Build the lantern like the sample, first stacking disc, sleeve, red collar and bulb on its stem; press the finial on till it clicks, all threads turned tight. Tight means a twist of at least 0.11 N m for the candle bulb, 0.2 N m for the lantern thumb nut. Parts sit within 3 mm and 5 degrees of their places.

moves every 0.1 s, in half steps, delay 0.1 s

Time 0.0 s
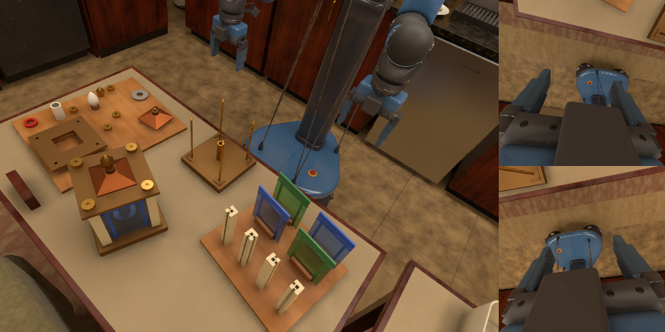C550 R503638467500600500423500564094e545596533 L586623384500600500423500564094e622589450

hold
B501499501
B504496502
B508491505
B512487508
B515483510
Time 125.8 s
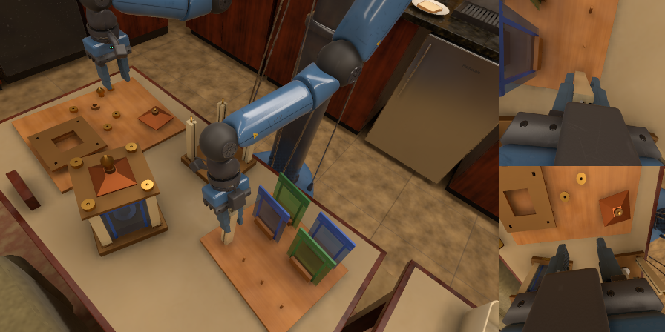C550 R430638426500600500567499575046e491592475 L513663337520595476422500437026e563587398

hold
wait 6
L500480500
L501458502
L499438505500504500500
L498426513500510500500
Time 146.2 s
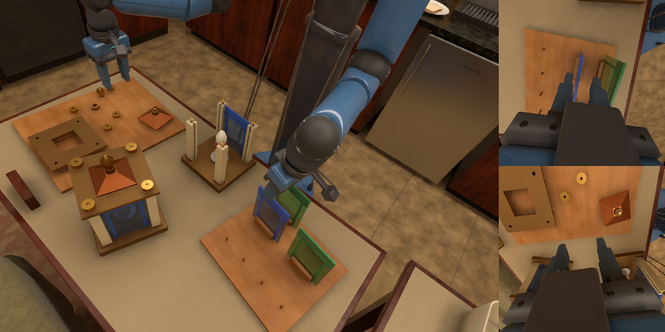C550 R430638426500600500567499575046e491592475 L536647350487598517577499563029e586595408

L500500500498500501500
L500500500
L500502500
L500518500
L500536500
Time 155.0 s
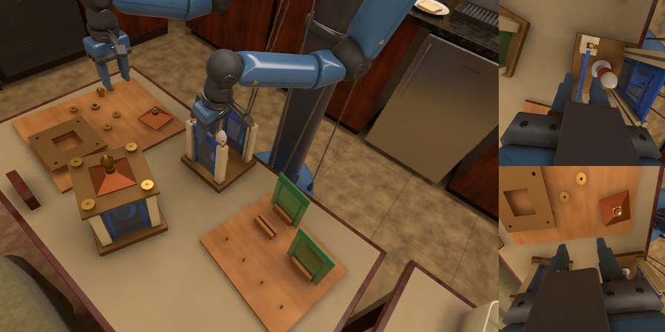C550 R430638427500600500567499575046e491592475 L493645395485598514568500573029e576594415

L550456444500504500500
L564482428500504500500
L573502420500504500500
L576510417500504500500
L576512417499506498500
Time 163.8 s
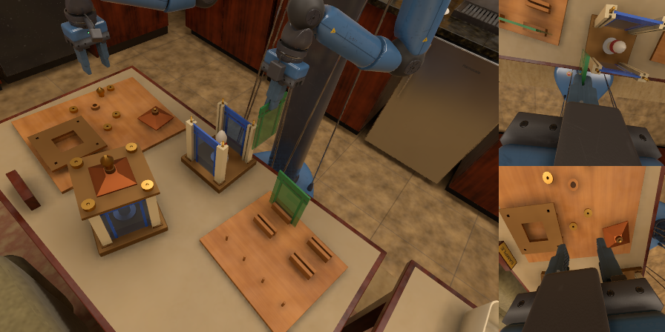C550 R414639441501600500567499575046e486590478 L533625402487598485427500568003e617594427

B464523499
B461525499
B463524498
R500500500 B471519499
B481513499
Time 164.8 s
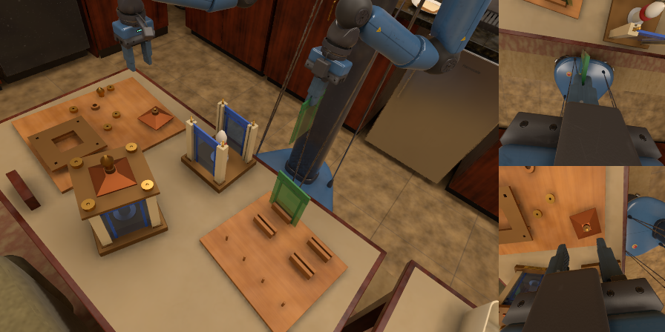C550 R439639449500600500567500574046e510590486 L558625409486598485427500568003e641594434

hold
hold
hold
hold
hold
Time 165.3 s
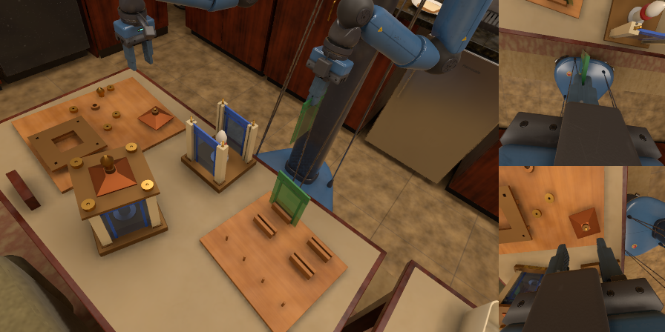C550 R440638449500600500567500574046e511590486 L560625410486598485427500568003e641594434

B500500500
B498506500
B495517500
B492528500
B489536500
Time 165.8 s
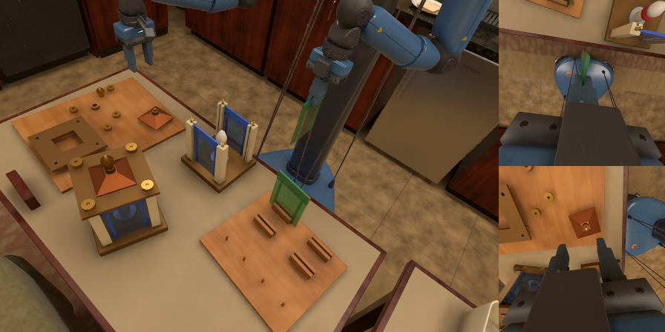C550 R443639448501600499567500574046e517590483 L563625408487598485427501568003e647594431

B488540501
B489538501
B491532500
B494521500
B497508500
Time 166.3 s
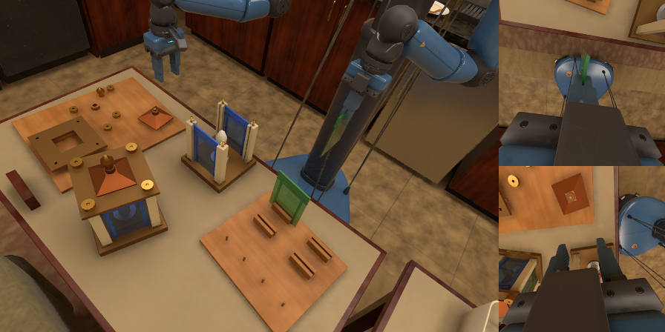C550 R464637438500600500567500574046e534590475 L584625398485598485427499568003e665594423

hold
hold
hold
hold
hold
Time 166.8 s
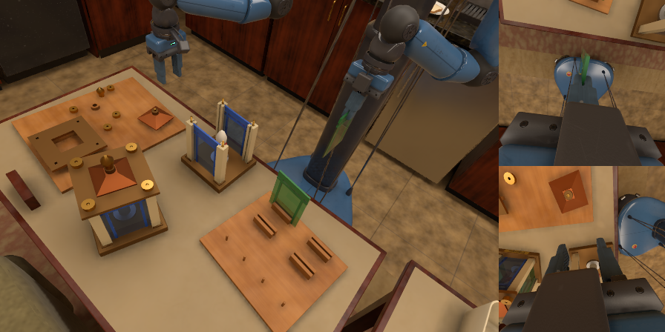C550 R463639439501600499567500574046e534590475 L582625399487598485427501568003e665594424

hold
hold
hold
hold
L492484495
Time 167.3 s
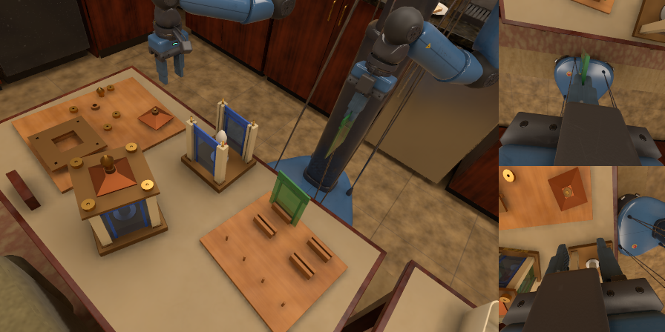C550 R464638438500600500567500574046e534590475 L584625399486598485427500568003e665594423

L485470483
L464468461
L443474441498500501500
L430478428
L423478425498500501500
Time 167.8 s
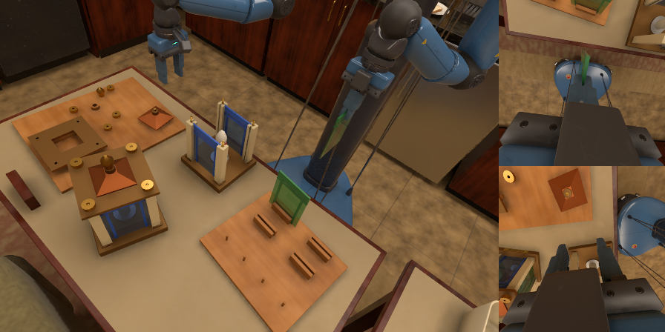C550 R464638438500600500567500574046e534590475 L572618387486598485427500568003e647596420

L418478431497500502500
L413476438
L407472459
L401470481498500504500
L399472508
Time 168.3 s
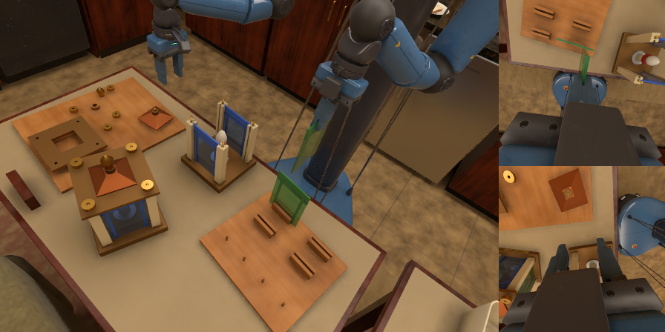C550 R464638438500600500567500574046e534590475 L547611373485597483427500568003e621592409

L401472533497500502500
L407474555
L413476565499500503500
L419480566499500503500
L425486565499500503500
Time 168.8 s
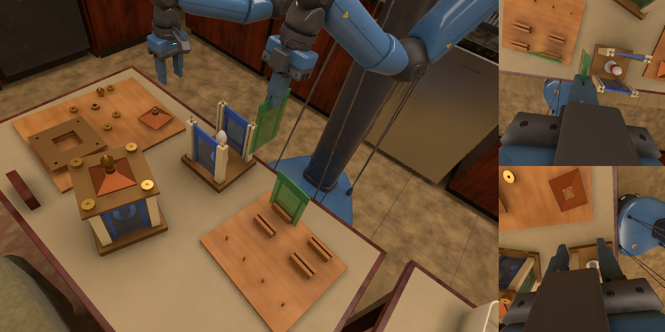C550 R464638438500600500567500574046e534590475 L524605385484597481427501568003e601584411

L442506550
L460526534
L480536517
L494534506
L501520502
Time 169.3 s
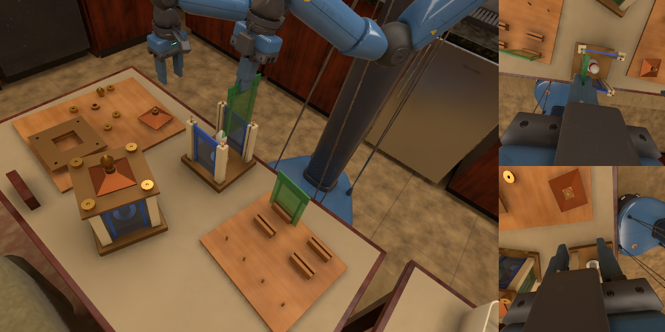C550 R464638438500600500567500574046e534590475 L512610395483597481427500568003e596582414

L503506501
hold
hold
hold
hold
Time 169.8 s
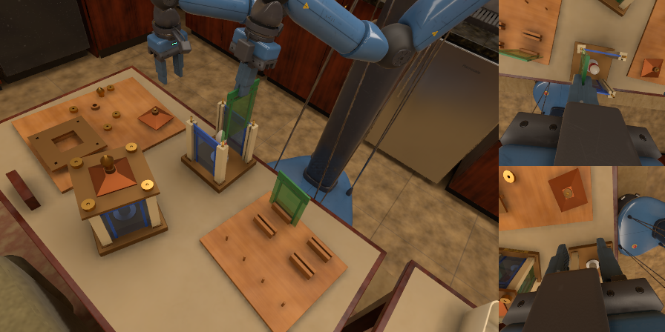C550 R464638438500600500567500574046e534590475 L512612395483597481427500568003e597582414

hold
L502500499
hold
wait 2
L502500499
L505504497
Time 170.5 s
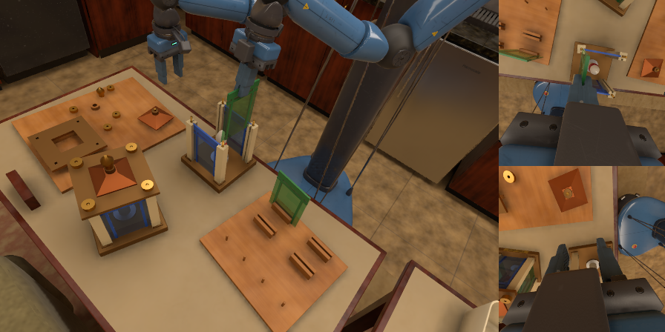C550 R464638438500600500567500574046e534590475 L512612395482597481427500568003e597582414

L505508497
L503510498
L503510498
L503508498
hold
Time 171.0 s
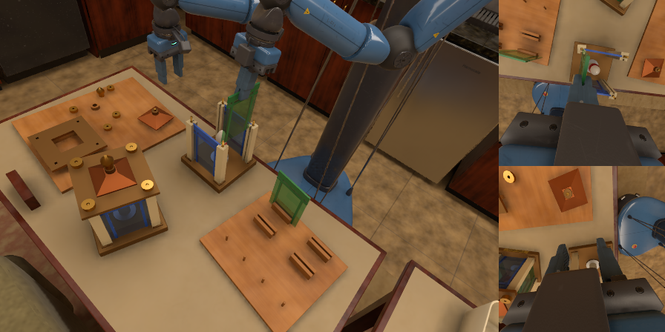C550 R464638438500600500567500574046e534590475 L512614395482597482427499568003e598583414

L502502499
hold
hold
L502516499
L502536499
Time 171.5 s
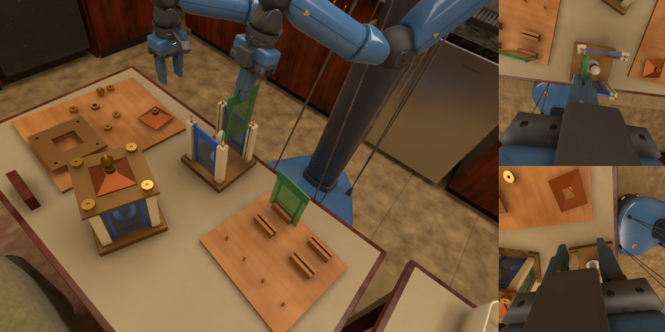C550 R464638438500600500567500574046e534590475 L512615394482596481427499568003e598583414

L504562500
L502592496
L499622491
L485510488501500497500
hold
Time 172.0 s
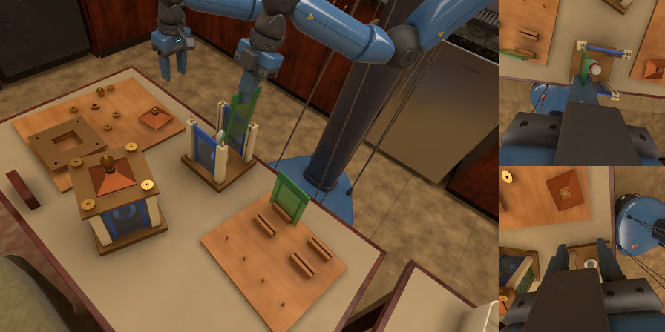C550 R465637440500600499567501574046e535590475 L514618397480596479427499568003e600584415

R490506492
hold
hold
hold
L498510497
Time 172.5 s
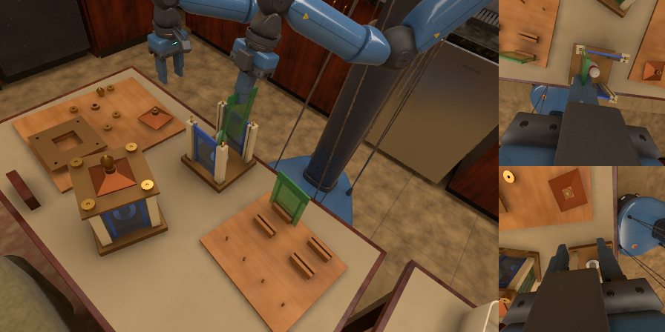C550 R464638439500600499567501574046e534590475 L512618396479595479427499568003e600584415

L496508498
L498506497
L500504500
hold
L501502502
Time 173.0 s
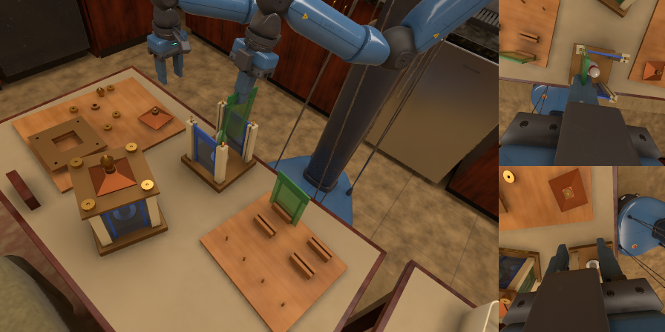C550 R464638438500600500567500574046e534590475 L512618395480596479426500568003e599584415

L502498499
L500492500
L498486501507500496500
L499482503514500489500
L501484502517500482500
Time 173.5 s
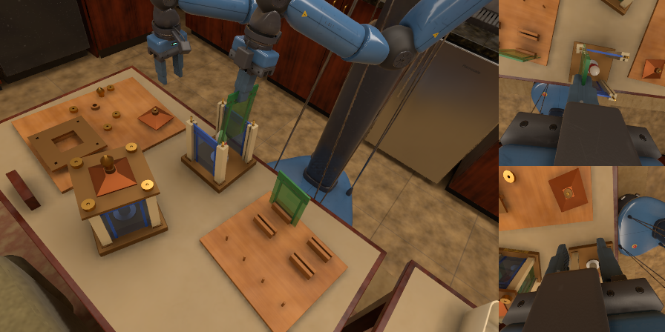C550 R464638438500600500567500574046e534590475 L512615395485598484426499568003e597582414

L501488502517500482500
L503494498513500487500
L507500496
L507502496
hold
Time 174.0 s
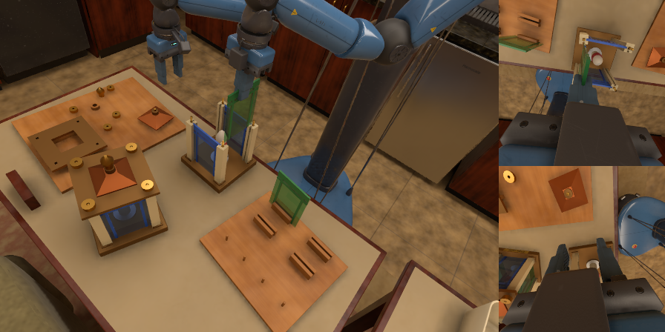C550 R464638438500600500567500574046e534590475 L513614395494600493426500568003e592578411

hold
hold
hold
hold
hold
L501500502
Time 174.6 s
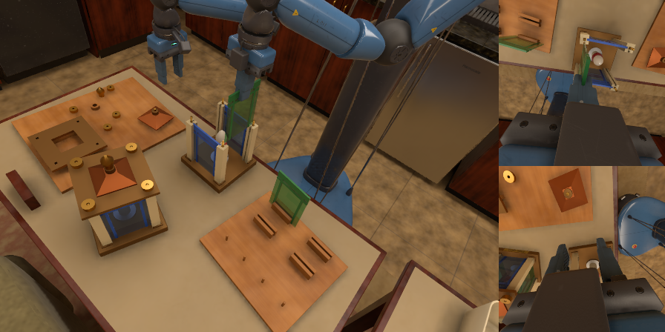C550 R464638438500600500567500574046e534590475 L513614395494600493426500568003e592579411

hold
hold
hold
L500500500
L501504497500502500500
L501508497
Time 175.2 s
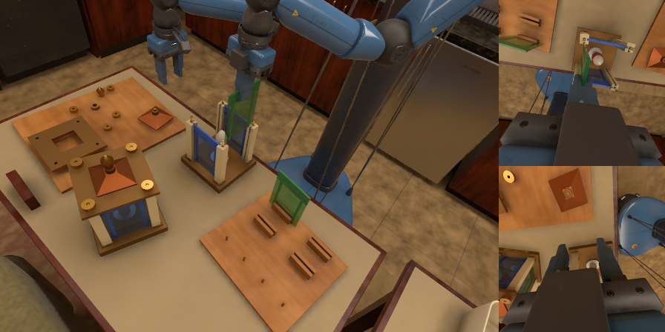C550 R464638438500600500567500574046e534590475 L513615395494600493427500568003e592579411

L501510497500502500500
L500510500
L500508500
L500506500
hold
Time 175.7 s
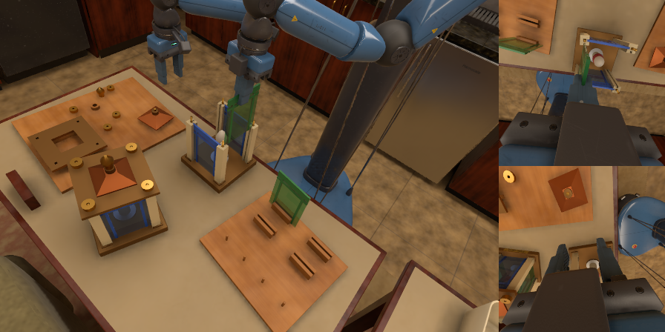C550 R464638438500600500567500574046e534590475 L513618395494600493427500569003e593579411

hold
hold
L501516502
L501536502
L500554500
L500564500500498500500
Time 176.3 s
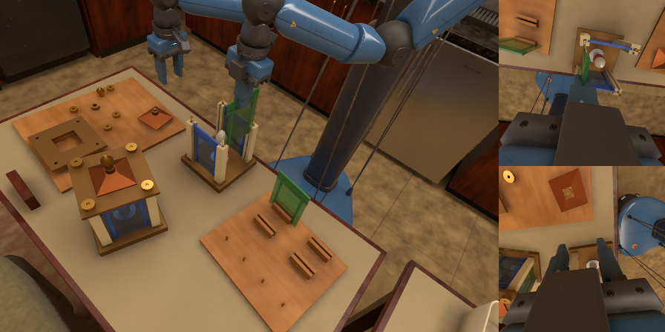C550 R464638438500600500567500574046e534590475 L513625395494600493427500569003e594580411

L502570499
L503572501
L503572501501498502500
L502568499
L502560499
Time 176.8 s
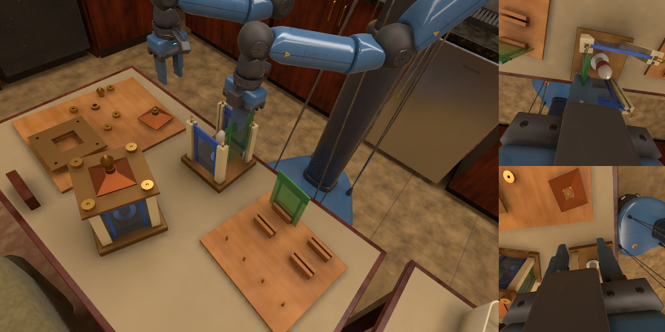C550 R464638438500600500567500574046e534590475 L513643394494600493426500567003e595581411

L500548500
L500534500
L501522502
L501510502
hold
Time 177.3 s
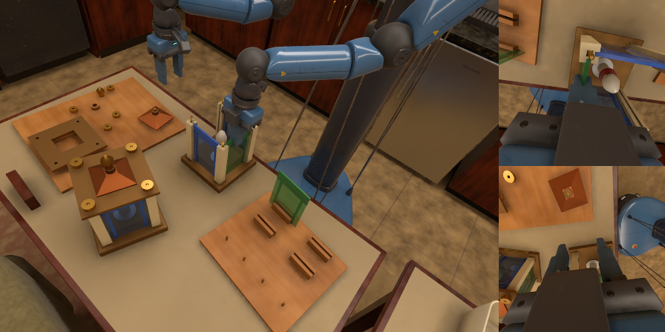C550 R464638438500600500567500574046e534590475 L513654394494600494426500567003e594580411

hold
hold
L502498499500498500500
hold
L502500499
hold
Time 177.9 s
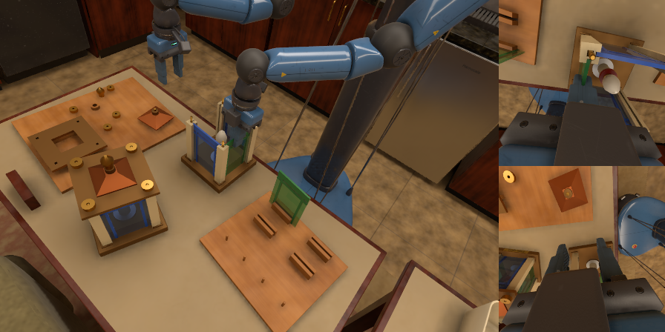C550 R464638438500600500567500574046e534590475 L513654394493600494426499567003e594580411

hold
L502498499499498498500
L502498499499496498500
hold
L502500499
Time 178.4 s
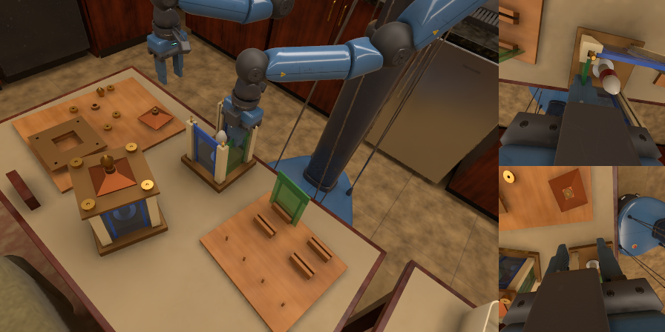C550 R464638438500600500567500574046e534590475 L513654394494600493425500566003e594580411

hold
hold
L502500499500500500525
hold
hold
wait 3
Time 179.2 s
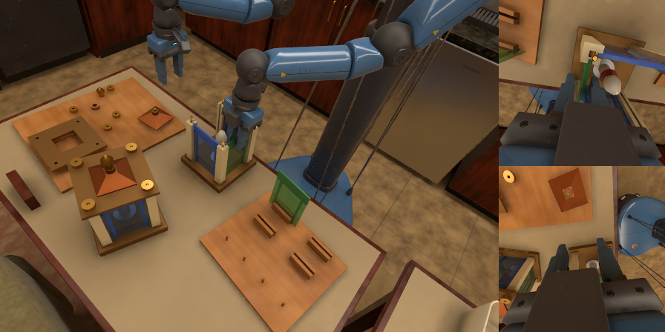C550 R464638438500600500567500574046e534590475 L513654394494600493425500566028e594580411

R502500499500498500500 L500494500
R511500491500490500500 L501476502
R522502482501478502497 L503456501
R537502468502464503500 L511438491
R552504454502450503500 L528430476
